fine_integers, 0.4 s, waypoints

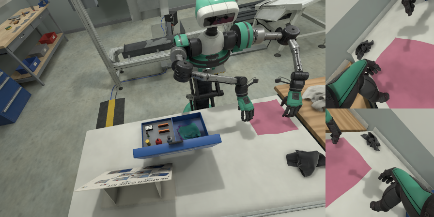R 479 95 957, 0 -2 -100, 98 21 -1, 70, tips 15 4 124, 21 89 126, 4 89 125, -12 90 121, -27 88 110. L 476 366 908, -1 0 -100, -93 36 1, 70, tips 15 -5 125, 21 -89 126, 4 -89 125, -12 -90 122, -27 -90 109. Base. Camera 974 -364 1781, -62 -4 -78, 12 98 -14
47945,9497,95674,19672,24382,-232,6973,1510,440,12431,2114,8904,12580,399,8922,12532,-1246,8980,12142,-2702,8763,10961,47628,36588,90796,17695,-25815,-55,6981,1474,-464,12458,2099,-8944,12551,405,-8946,12537,-1246,-8975,12168,-2701,-9004,10888,0,0,0

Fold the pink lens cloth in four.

47553,17242,93573,19576,24449,-199,6960,1520,498,12421,2108,8868,12566,406,8897,12525,-1242,8999,12142,-2784,9113,10793,47678,36609,89555,17547,-25960,14,7034,1480,-424,12456,2098,-8997,12550,404,-8934,12536,-1249,-8955,12168,-2735,-9238,10779,-32,1,3
